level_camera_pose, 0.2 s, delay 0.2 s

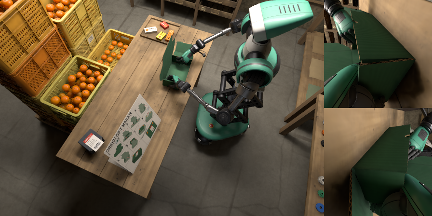R 157 1383 1145, -67 69 28, -34 5 -94, 2, tips 15 36 125, 21 53 126, 4 53 125, -12 53 122, -28 51 109. L 73 1375 913, -68 71 14, -23 -2 -97, 20, tips 16 -35 122, 21 -70 125, 5 -68 124, -12 -65 121, -28 -68 109. Base. Camera 1409, 1 89 46, 100 -1 0
R539846536433569528466505406002t500500500i500500500m500500500r500500500l500500500 L518844478432571514477498403020t500500500i500500500m500500500r500500500l500500500 B500500500

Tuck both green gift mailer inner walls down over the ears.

R539847537433569527467505406008t500498500i500503500m500503500r500503500l500503500 L517845477432572513477496403004t502480492i500520495m500504499r500502499l500499500
